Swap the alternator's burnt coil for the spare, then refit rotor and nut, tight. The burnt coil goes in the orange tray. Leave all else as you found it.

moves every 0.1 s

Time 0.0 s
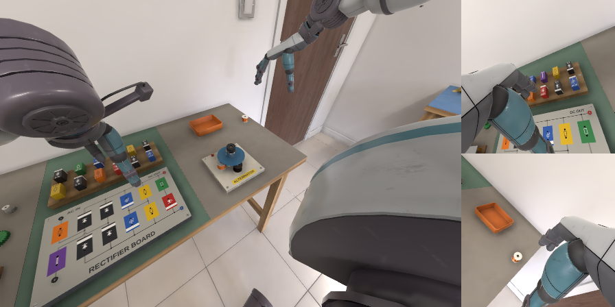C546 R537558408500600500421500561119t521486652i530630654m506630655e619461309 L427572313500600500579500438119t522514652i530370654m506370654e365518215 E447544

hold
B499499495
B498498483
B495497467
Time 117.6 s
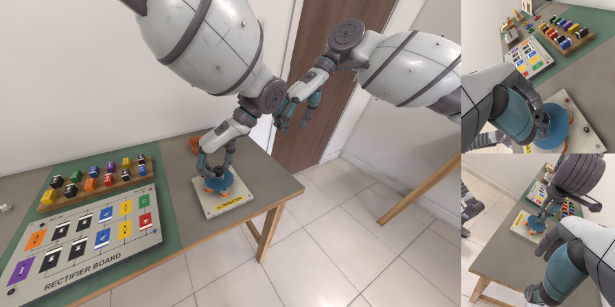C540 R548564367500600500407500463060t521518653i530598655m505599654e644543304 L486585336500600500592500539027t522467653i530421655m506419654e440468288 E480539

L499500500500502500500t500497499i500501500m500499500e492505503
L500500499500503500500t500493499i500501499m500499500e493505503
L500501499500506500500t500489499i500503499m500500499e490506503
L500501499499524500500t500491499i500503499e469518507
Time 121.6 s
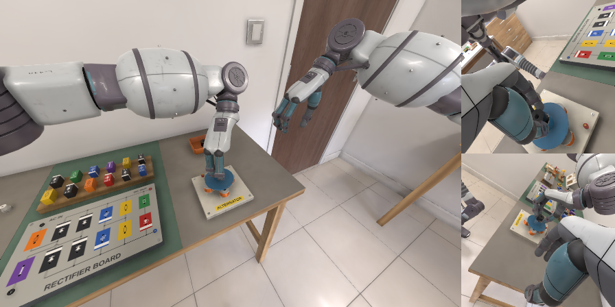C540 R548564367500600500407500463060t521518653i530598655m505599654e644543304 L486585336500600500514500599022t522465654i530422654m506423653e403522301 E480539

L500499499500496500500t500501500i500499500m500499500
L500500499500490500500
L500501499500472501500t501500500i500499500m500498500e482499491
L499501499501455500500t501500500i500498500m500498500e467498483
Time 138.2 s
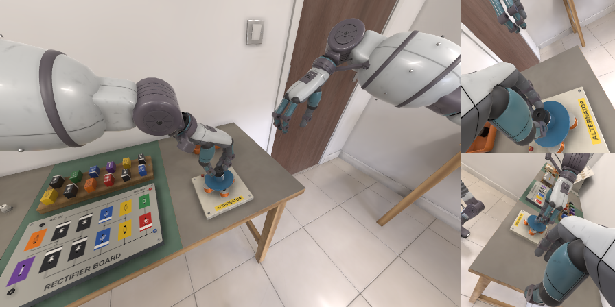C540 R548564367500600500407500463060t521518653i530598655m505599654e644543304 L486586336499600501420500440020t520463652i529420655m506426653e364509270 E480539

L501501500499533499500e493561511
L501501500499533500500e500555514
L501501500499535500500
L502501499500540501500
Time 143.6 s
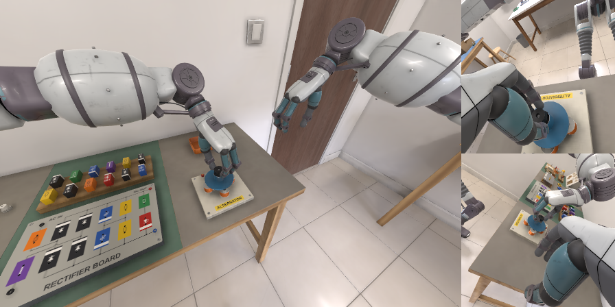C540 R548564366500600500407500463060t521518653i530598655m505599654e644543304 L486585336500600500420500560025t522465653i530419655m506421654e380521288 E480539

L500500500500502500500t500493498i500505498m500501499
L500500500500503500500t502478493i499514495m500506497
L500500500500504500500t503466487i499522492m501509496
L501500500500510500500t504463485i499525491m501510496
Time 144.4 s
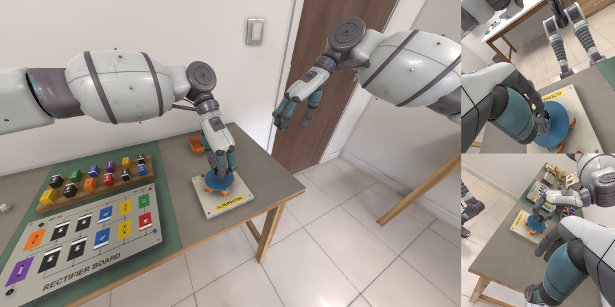C540 R548564366500600500407500463060t521518653i530598655m505599654e644543304 L486585336501600500447500585017t529461652i531421654m506427652e388523294 E480539

L501499497500543501500t496460482i498530488m500507497e536498520
L501499497500545501500t493464484i496525489m501506497
L501498496500543501500t490469487i492518492m501506497e533496516
L504499498500529501500t495473489i499518493m501507497e522498510
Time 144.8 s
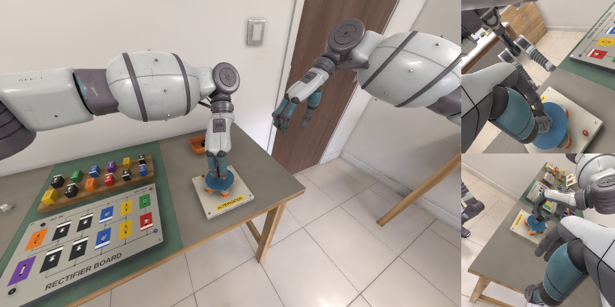C540 R548564367500600500407500463060t521518653i530598655m505599654e644543304 L486586336501600500503500600014t531459652i530425653m505424653e401524301 E480539

Lt495474490i500516494m501507497e512496505
hold
hold
Lt494480493i499513496m501505498
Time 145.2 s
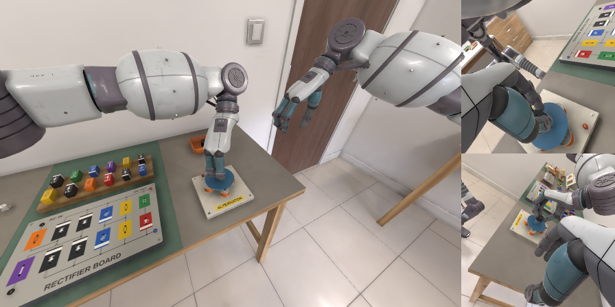C540 R548564366500600500407500463060t521518653i530598655m505599654e644543304 L486585336500600500514500599013t533459652i530425653m506425653e403523301 E480539

Lt498493498i500504499m500502499
Lt499500500i500499500m499500500
Lt499500500m500499500
L503499499t498500500m500498500
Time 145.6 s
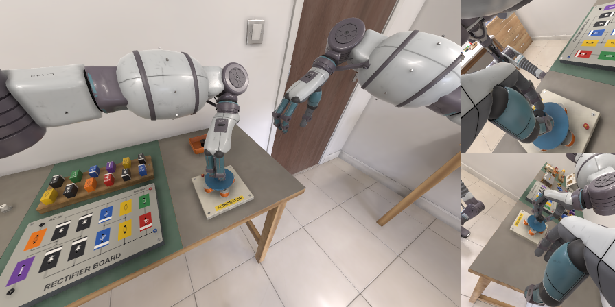C540 R548564366500600500407500463060t521518653i530598655m505599654e644543304 L486585336500600500514500599017t535461652i531423654m505424653e403523302 E480539

L502497499t498500500i500500499
L502489499t497502499i500498499m500497500
L501478499t493507500i500492500m500493501e502476497
L498462498500498500500t489512500i499486501m500489501e501460492
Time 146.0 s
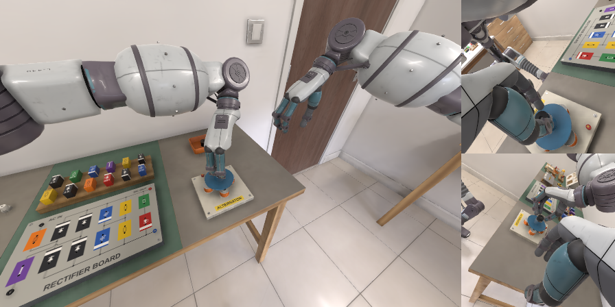C540 R548564366500600500407500463060t521518653i530598655m505599654e644543304 L486581335500600500514500599024t532464652i531419653m505420653e404520301 E480539

L492452496500495500500t491514501i499486501m500487501e494461488
L482454491500490500500t494513501i500487501m500487501e480470482
L473464487500485500500t497511501i500489501m500488501e468479477
L468476485500481500500t498510500i500490500m501489500e460486473
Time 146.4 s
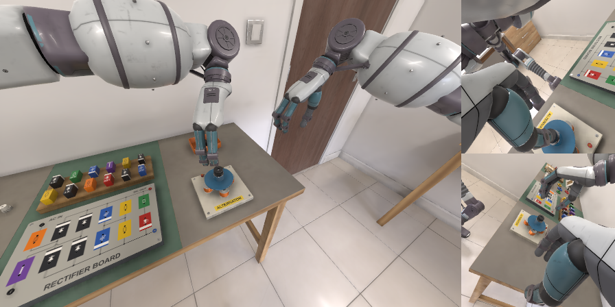C540 R548564367500600500407500464060t521518653i530598655m505599654e643543304 L480564332500600500501500600057t523481653i530402655m505404655e397506294 E480539

L467487484500480499500i500494500e457495472
L467495484499480499500t499504500i500498500e457505473
L468498485499481500500e459509473
L474500487499484500500e467506476
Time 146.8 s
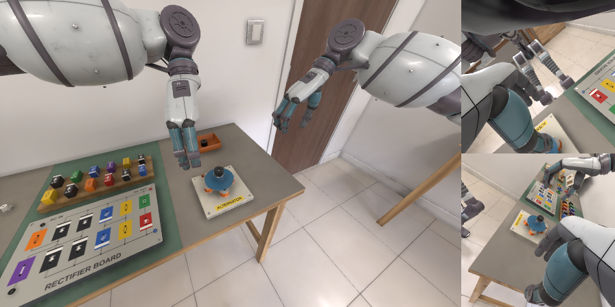C540 R548564367500600500407500464060t521518653i530598655m505599654e644543304 L467560326500600501474499596071t522488653i530396655m506397654e380507283 E480539

L481500490499488500500
L490500495
L497500499500498500500
hold
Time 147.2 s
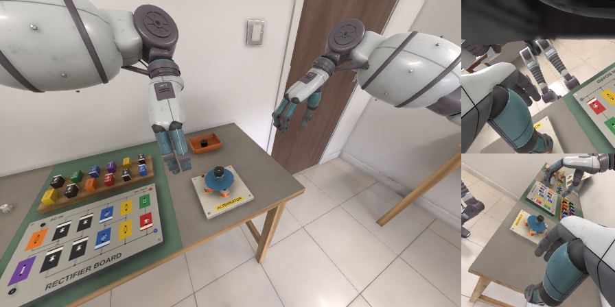C540 R548564367500600500407500463060t521518653i530598655m505599654e644543304 L462560324500600500463500593071t521488653i530397655m506397654e373507278 E480539

hold
hold
hold
hold
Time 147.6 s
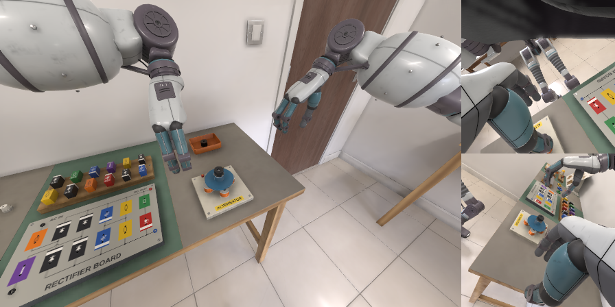C540 R548564367500600500407500463060t521518653i530598655m505599654e644543304 L462560324500600500463500593071t521488653i530397655m506397654e373507278 E480539

hold
hold
hold
hold
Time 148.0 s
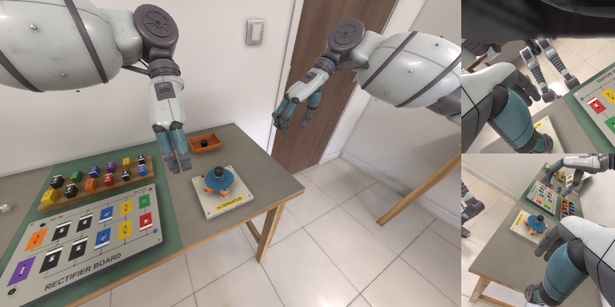C540 R548564367500600500407500463060t521518653i530598655m505599654e644543304 L462560324500600500463500593071t521488653i530397655m506397654e373507278 E480539

hold
hold
hold
hold
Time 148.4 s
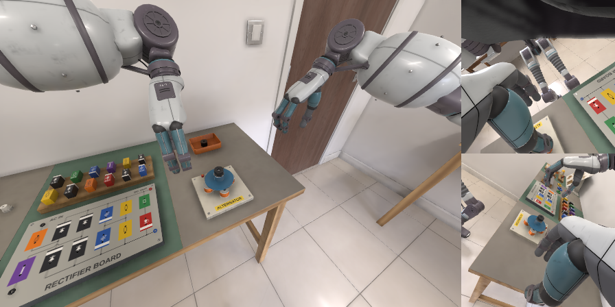C540 R548564367500600500407500463060t521518653i530598655m505599654e644543304 L462560324500600500463500593071t521488653i530397655m506397654e373507278 E480539

done
